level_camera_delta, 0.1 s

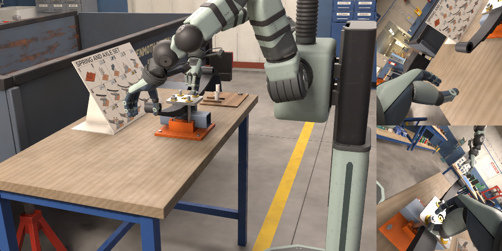R 11 439 1596, -1 100 -4, -34 -4 -94, 15, tips 12 21 104, 14 57 105, 6 38 53, -9 36 47. L -132 390 1193, 0 100 0, 82 0 -57, 40, tips 37 -22 103, 17 -75 105, 6 -75 107, -11 -74 102. Base. Camera 1388, -1 34 94, 100 3 0

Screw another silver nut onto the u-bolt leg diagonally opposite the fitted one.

R501501500500446500501t500499500i499502500m500498506r501498505 L500500499500500500499t500500500i500501500m500501500r500499500 B500500500
